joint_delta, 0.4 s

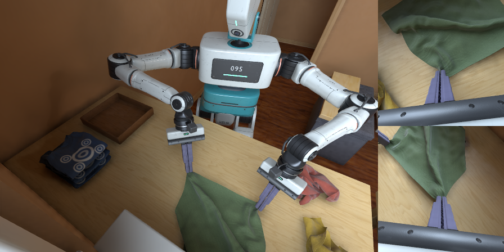R joints 103 45 -102 114 -102 67 -129, 509 -134 56, 39 16 -91, 38 -92 0, 2. L joints 89 35 -90 86 -95 70 -166, 591 132 25, 27 -21 -94, -61 -80 0, 2. Torso joints 208. Base. Camera 906 -59 690, -69 -13 -71, -18 98 0

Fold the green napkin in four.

R545510518509557528472502 L566506526534541588559501 B500500500
